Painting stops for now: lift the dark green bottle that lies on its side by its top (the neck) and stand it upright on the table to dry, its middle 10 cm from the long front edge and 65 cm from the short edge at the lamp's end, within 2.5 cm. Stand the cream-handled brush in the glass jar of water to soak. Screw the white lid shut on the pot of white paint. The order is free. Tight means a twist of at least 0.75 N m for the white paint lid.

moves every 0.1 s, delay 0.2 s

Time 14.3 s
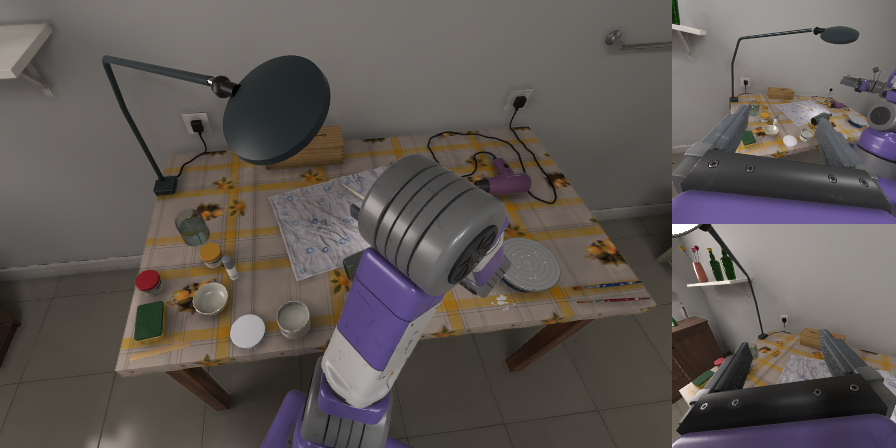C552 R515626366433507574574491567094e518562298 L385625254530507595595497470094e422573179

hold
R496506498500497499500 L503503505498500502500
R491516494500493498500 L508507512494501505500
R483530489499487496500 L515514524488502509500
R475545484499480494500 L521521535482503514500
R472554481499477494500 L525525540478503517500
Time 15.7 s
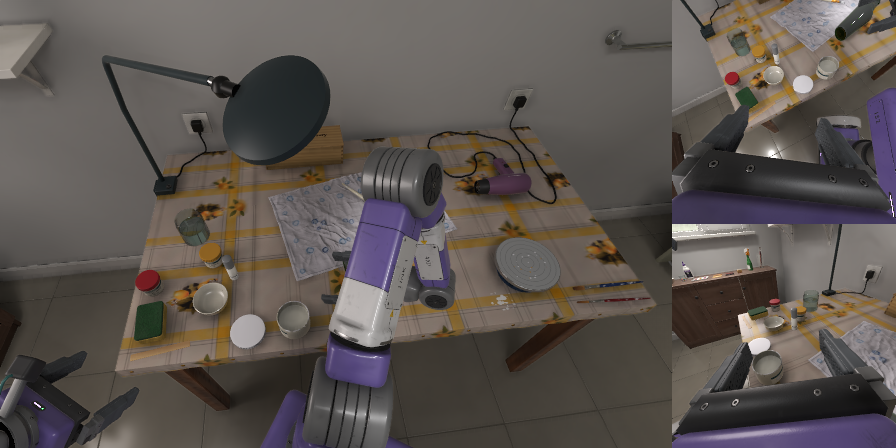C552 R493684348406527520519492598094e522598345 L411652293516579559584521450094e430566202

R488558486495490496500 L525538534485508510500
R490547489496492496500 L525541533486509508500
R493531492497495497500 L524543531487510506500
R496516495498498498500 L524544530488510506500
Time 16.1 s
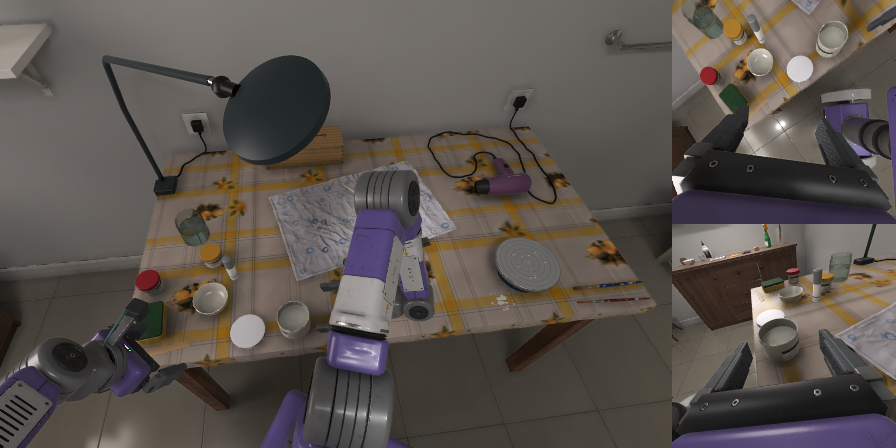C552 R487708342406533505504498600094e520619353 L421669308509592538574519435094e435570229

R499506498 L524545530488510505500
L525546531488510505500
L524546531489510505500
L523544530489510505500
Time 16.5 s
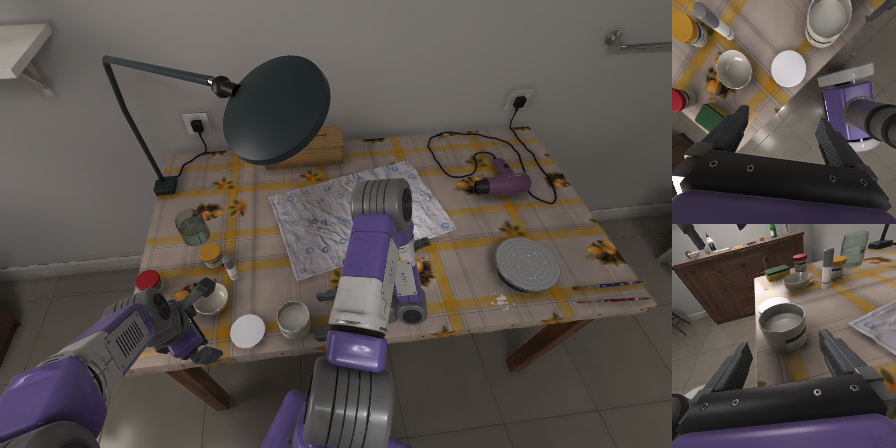C552 R486712341406534502502500600094e519622355 L432688322506598519561511422094e443584254

L522542528489510504500
L518535523492508503500
L512524516495505502500
R500500500 L506512509498503501500
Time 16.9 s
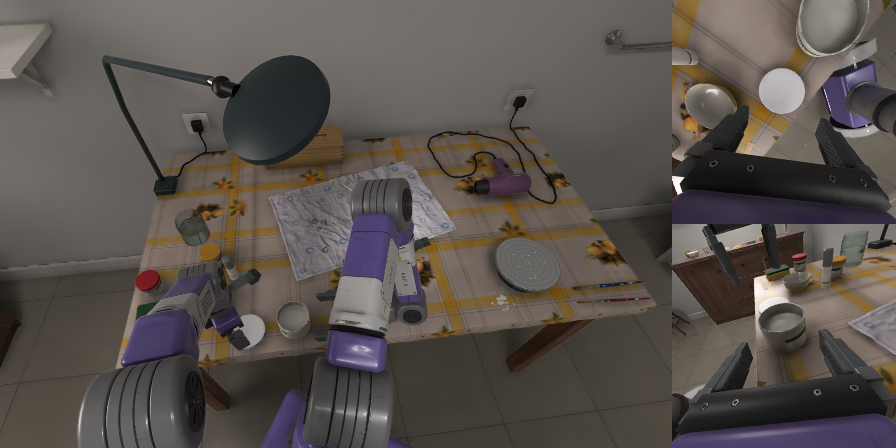C552 R487712340406534502503500600094e519622354 L441706333501600502549501413094e452606271

L502504503499501501500
hold
hold
hold
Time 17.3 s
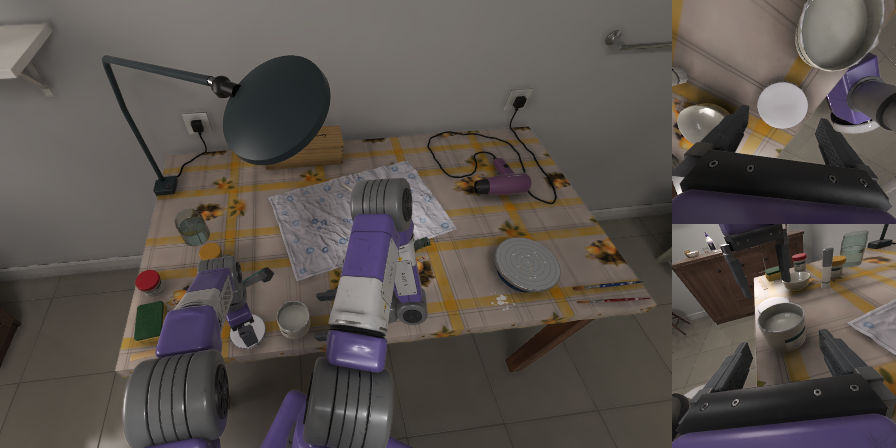C552 R487712341406534502503500600094e519622355 L443709335500600499547500412094e454611273

hold
L500500501
hold
hold
R499500500
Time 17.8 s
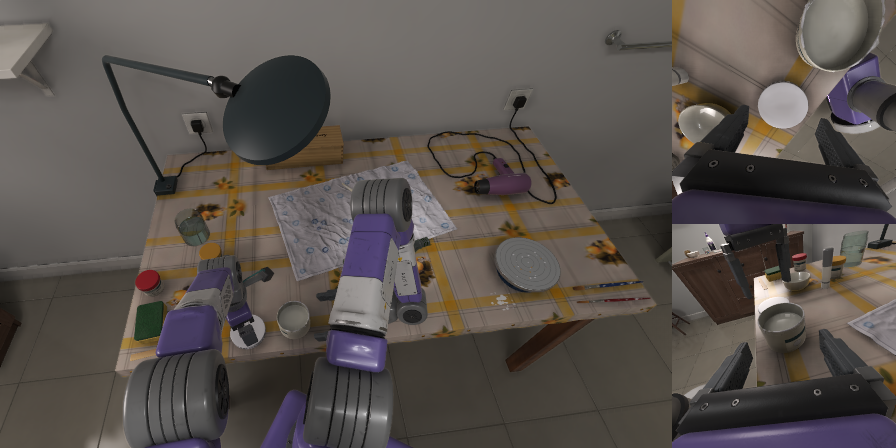C552 R487712341406534502502500600094e519622355 L443709336500600500547500412094e454611273

R495503500 L500504500
R489507500 L500508500
R481512500 L499516500
R475514500 L499521500
R475513499 L499522500
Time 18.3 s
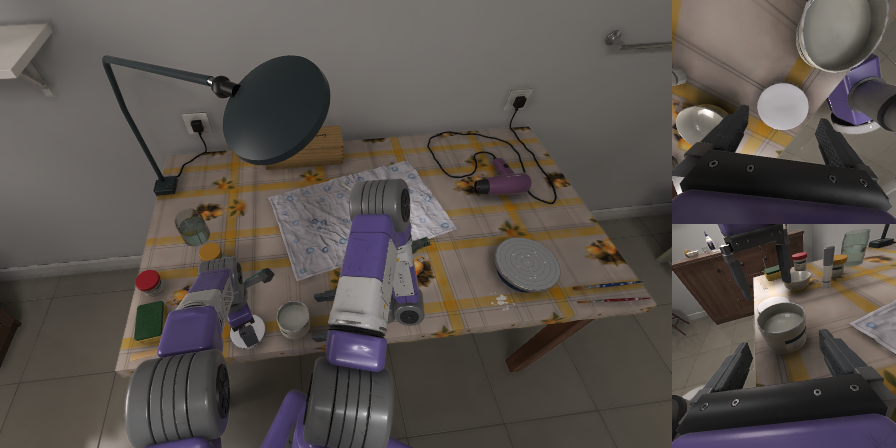C552 R483714341406534502503500600094e517625355 L443712336500600500547500412094e454613274

R478508500 L499519500
R481506500 L500514500
R483505500 L500510500
R488504500 L500506500
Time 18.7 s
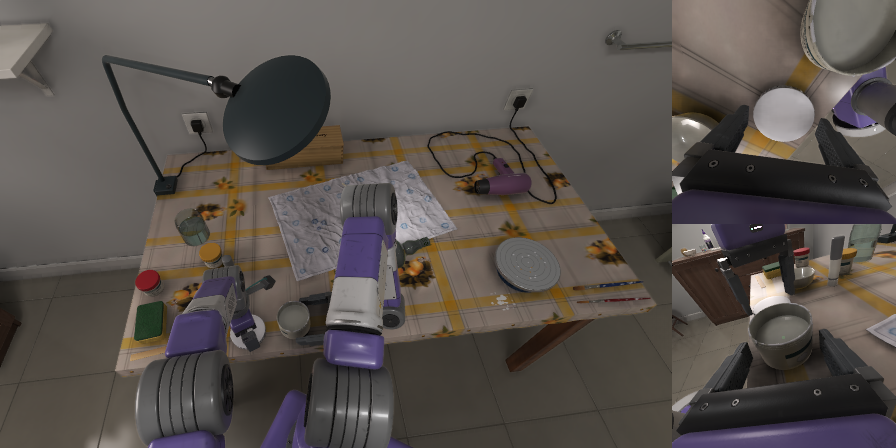C552 R473719341406534502502500600094e512628357 L442721336500600499547500412094e453619276

R492502500 L500504500
L500502500
hold
R500500500500499500476 L500500500500500500483
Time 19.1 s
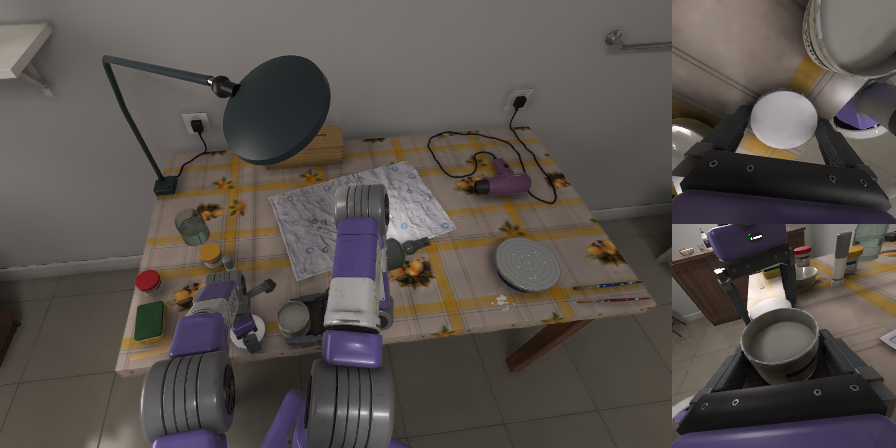C552 R468720341406534502502500600094e510629357 L442723336500600500547500412094e453621276

hold
R500500500500500500500
hold
hold
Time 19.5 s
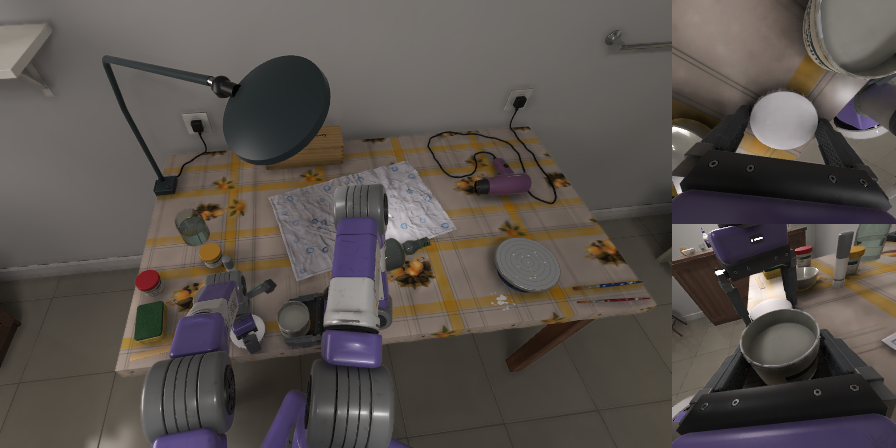C552 R468720341406534501502500600094e510629357 L442723336500600500547500412086e453621276

hold
hold
hold
hold
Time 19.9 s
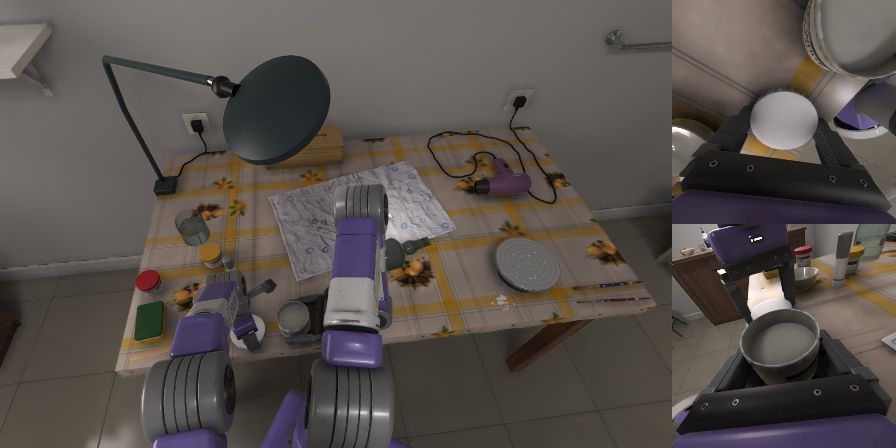C552 R468720341406534502502500600081e510629357 L442723336500600500547500412086e453621276

hold
L501493500
L501484500
L504472500
L508465500
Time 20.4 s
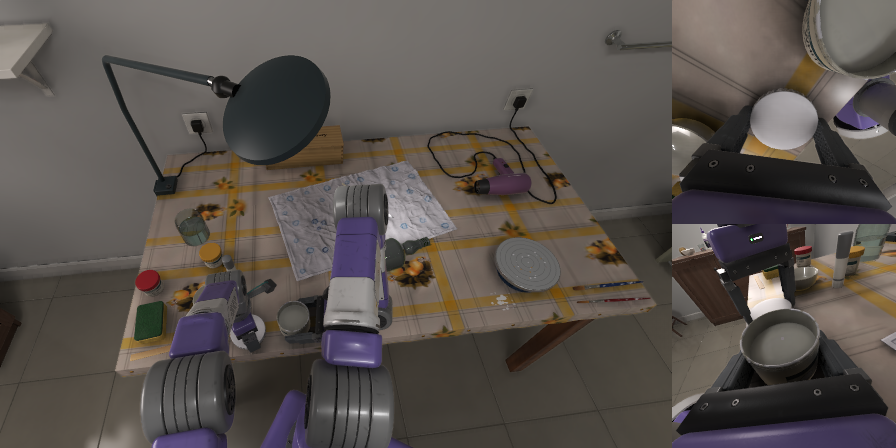C552 R468720341406534502502500600081e510629357 L443721336500600500547500412086e454618276

L519469500
L528478500
L529488500
L522495501
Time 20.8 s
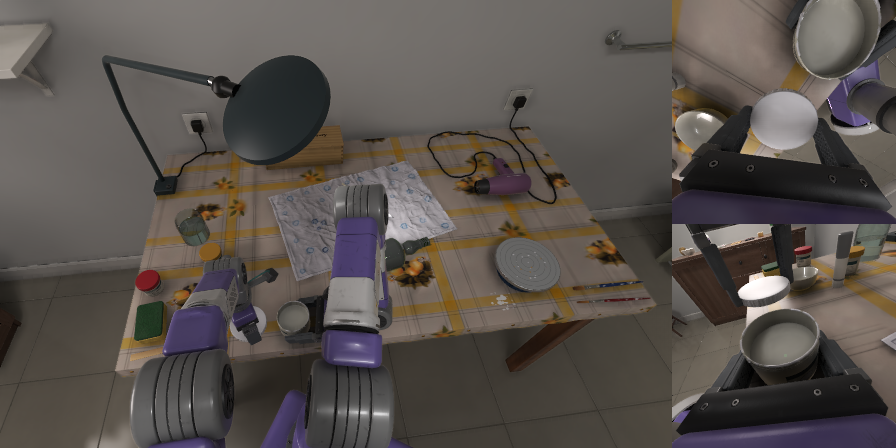C552 R468720341406534502502500600081e510629357 L448708336500600500547500412086e459609273

L512499500
hold
hold
hold
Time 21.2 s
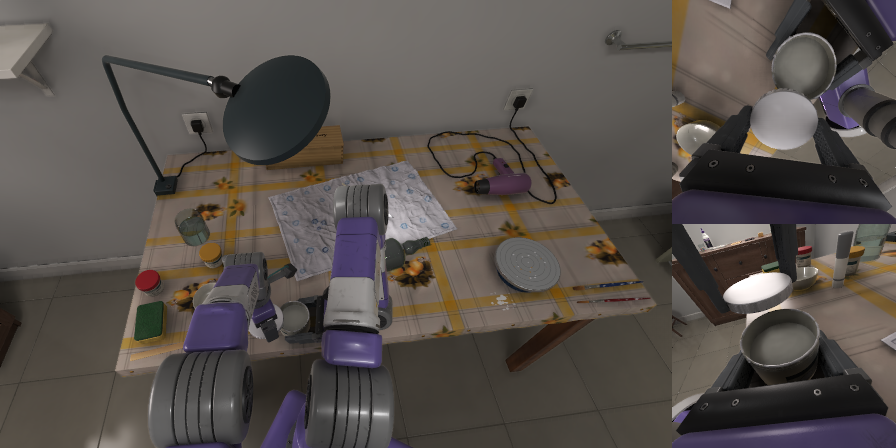C552 R468720341406534502502500600081e510629357 L456706336500600499547500412086e462607273

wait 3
L504500502
L510500504
L518501506
L524502507
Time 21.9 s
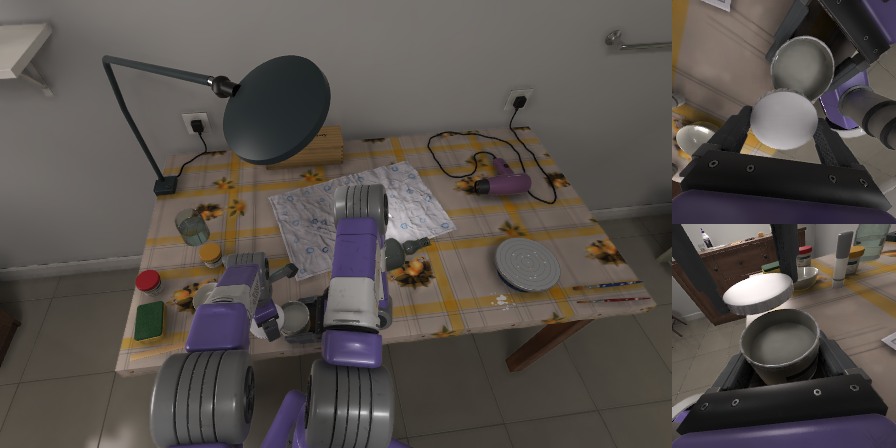C552 R468720341406534502502500600081e510629357 L458706337500600500547500412086e463608273

L527502508
L526502508
L519504506
L511504504
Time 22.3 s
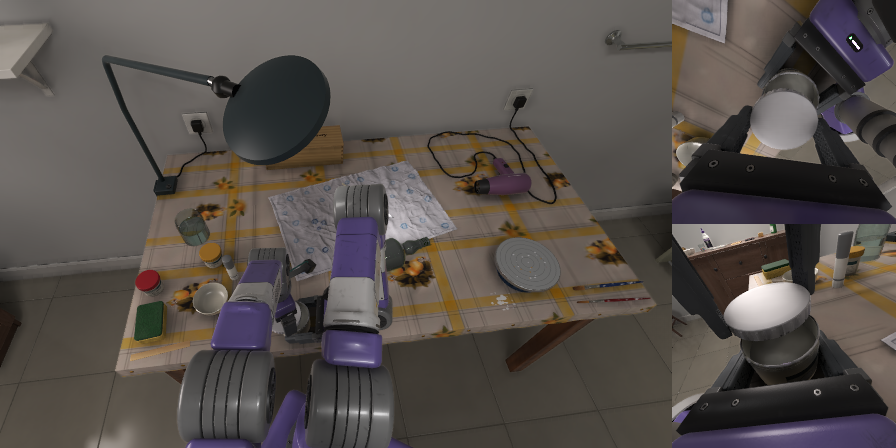C552 R468720341406534502502500600081e510629357 L469707340500600499547500412086e469612275

L505505502
L502506500
L500506500
L499506500
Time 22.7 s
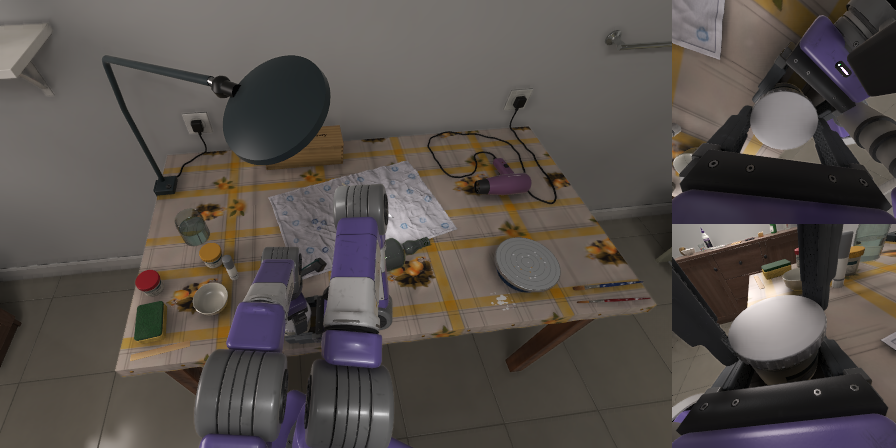C552 R468720341406534502502500600081e510629357 L472709341500600500547500412086e471614275

L499505500
L499506500
hold
L499506500500500499500
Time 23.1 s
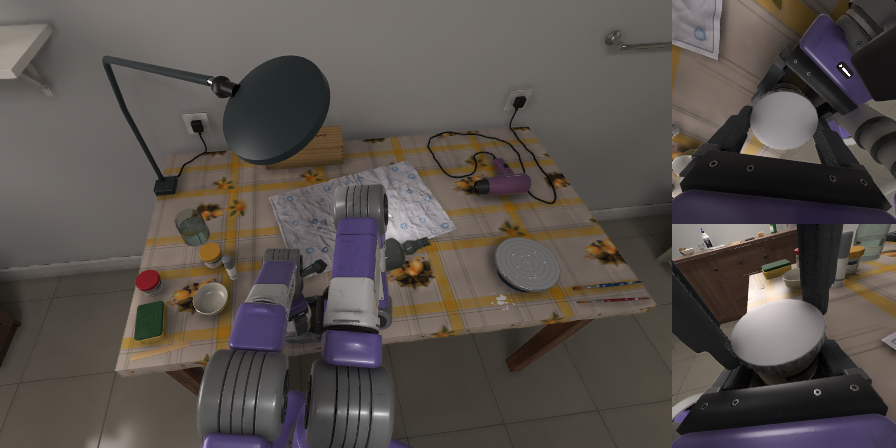C552 R468720341406534502502500600081e510629357 L472710341499600500547500412086e471615276

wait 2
L499503500
L499500500
L498499500
hold
L500501500
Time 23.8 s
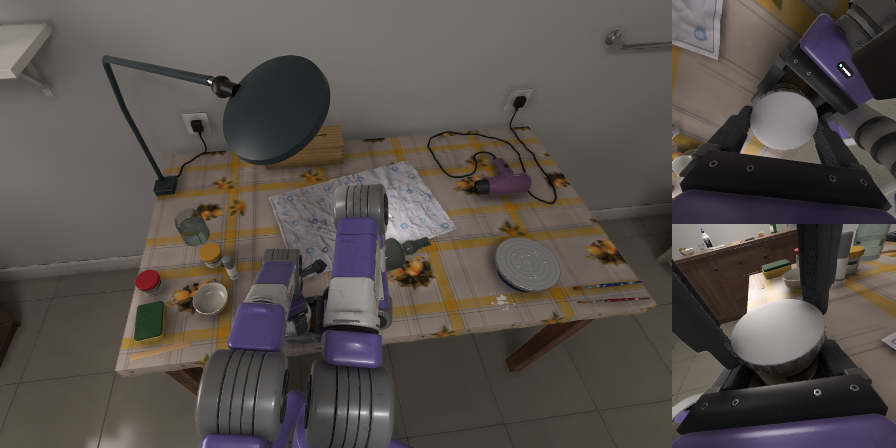C552 R468720341406534502502500600081e510629357 L472709341500600500547500412086e471614275

L500503500
L500504500
L500503500
L500502500
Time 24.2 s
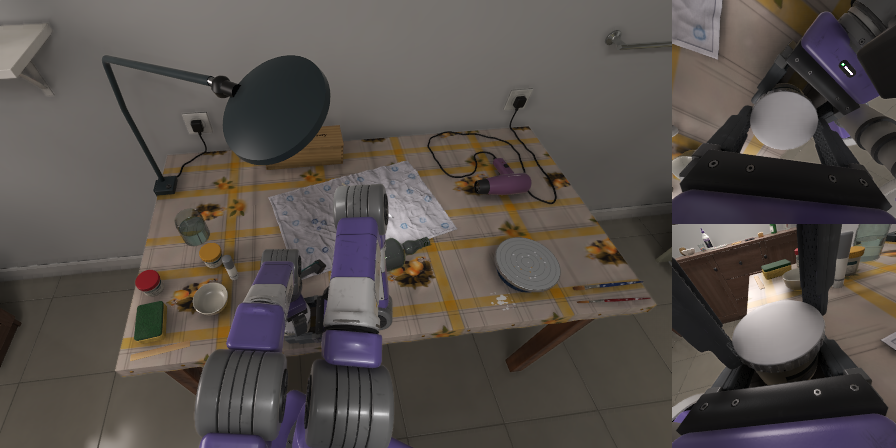C552 R468720341406534502502500600081e510629357 L472710341500600500547500412086e471615276

hold
hold
L499500500500507500500
L500500500500519500500
L500501500500531500500
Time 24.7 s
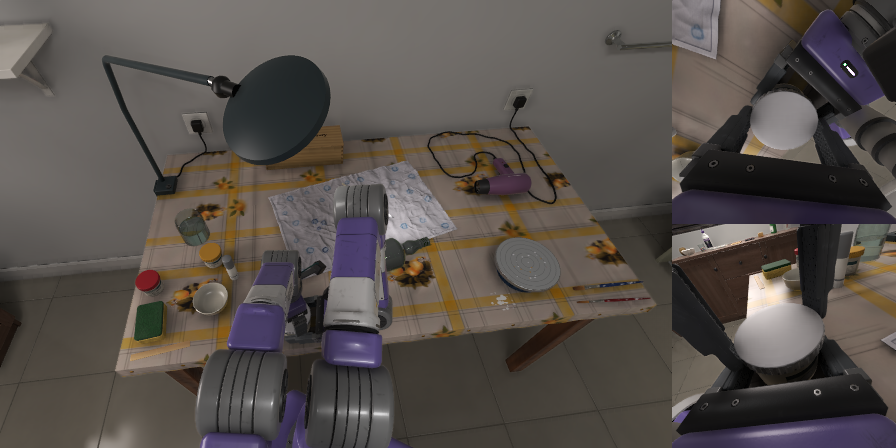C552 R468720341406534502502500600081e510629357 L472711341500600500546500411086e470615276

L500501500500540500500
L500501500500546500500
L500501500500547500500
L500501499500547500500
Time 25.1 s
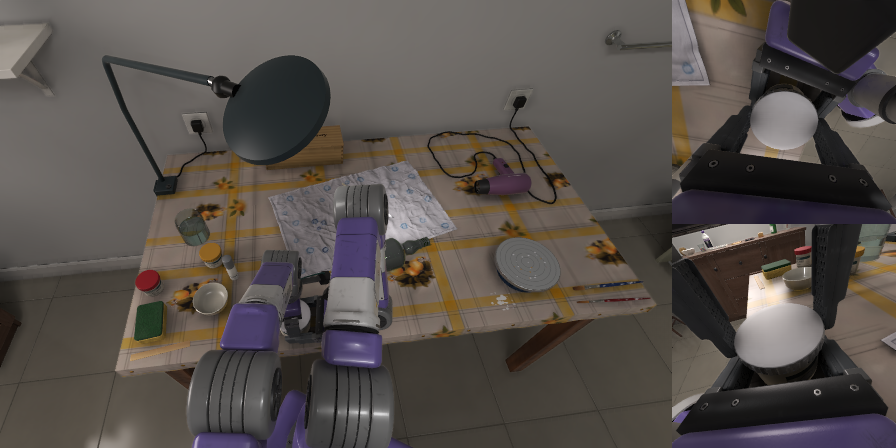C552 R468720341406534502502500600081e510629357 L472711341500600500498500400086e467616276

L500502499500548499500
L500502499500548499500
L500502500500547500500
L500502499500547500500
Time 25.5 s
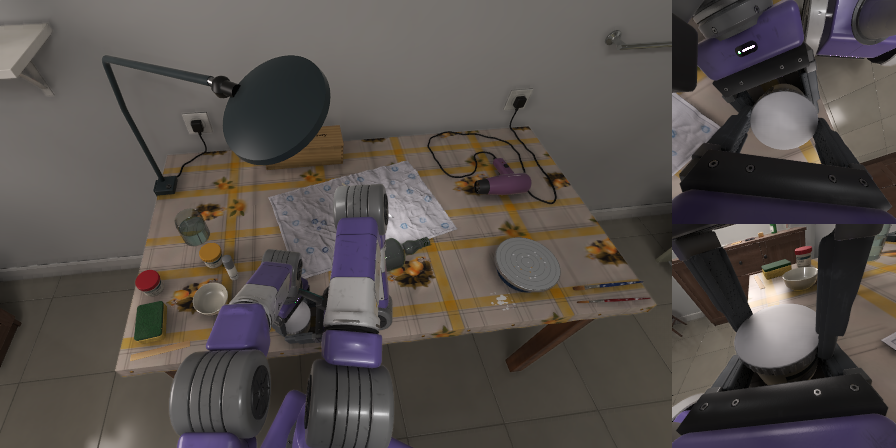C552 R468720341406534502502500600081e510628357 L472711341500600500433500426086e463616276

L500503499500547499500
L500503499500547499500
L500503499500548500500
L500503499500548500500
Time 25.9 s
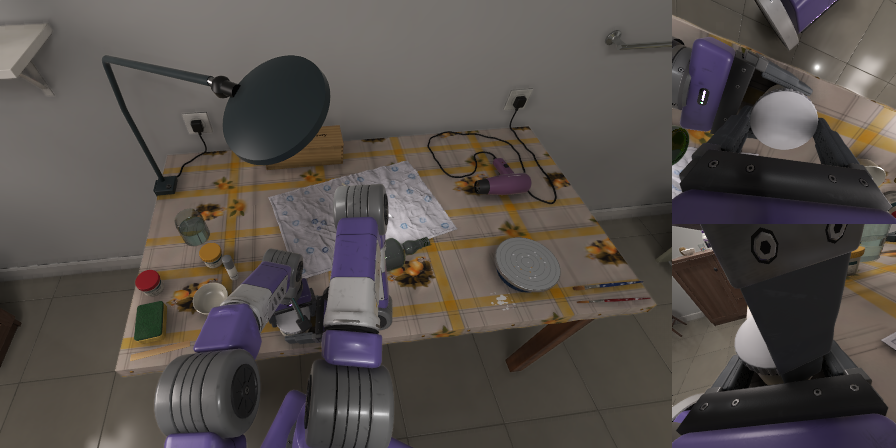C552 R468720341406534502502500600081e510629357 L472711341500600500401500488086e459617276

L499503499500547499500
L499504499500547499500
L499504499500548500500
L500504499499548500500
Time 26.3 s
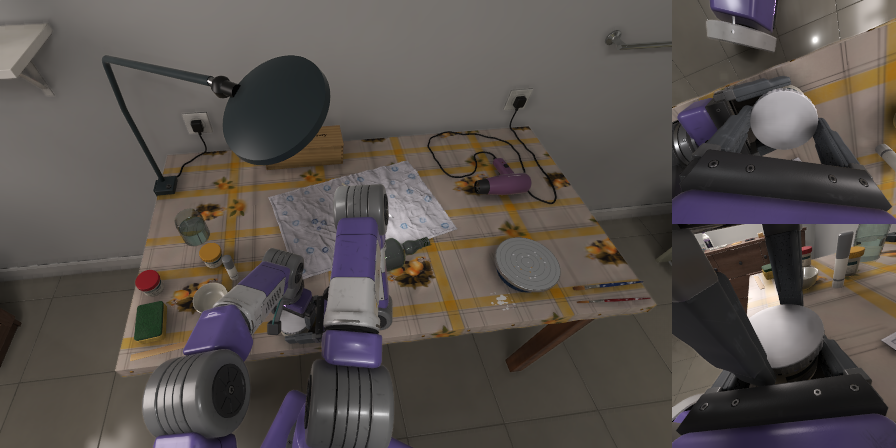C552 R468720341406534502502500600081e510629357 L472711341500600500417500556086e454619276

L499504499499547500500
L499504499500547500500
L499503499499547500500
L499503500499547500500
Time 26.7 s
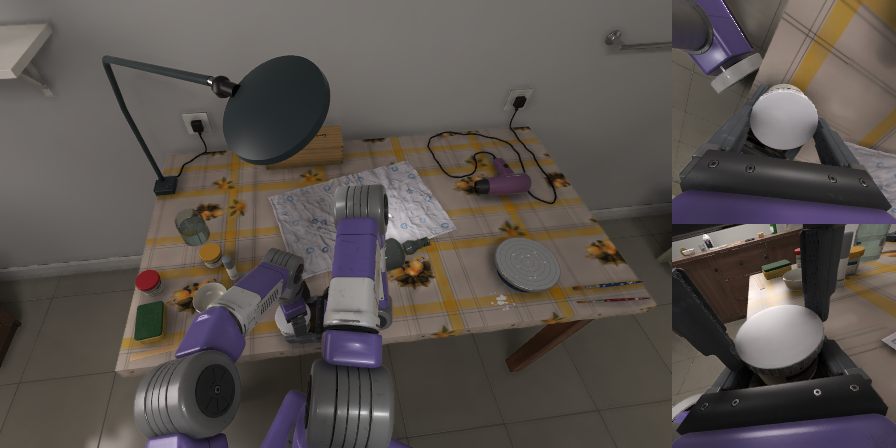C552 R468720341406534502502500600081e510629357 L472712341500600500474499597086e451621276

L499503500500548500500
L499503500500548500500
L499503500500544500500
L499502500500538500500
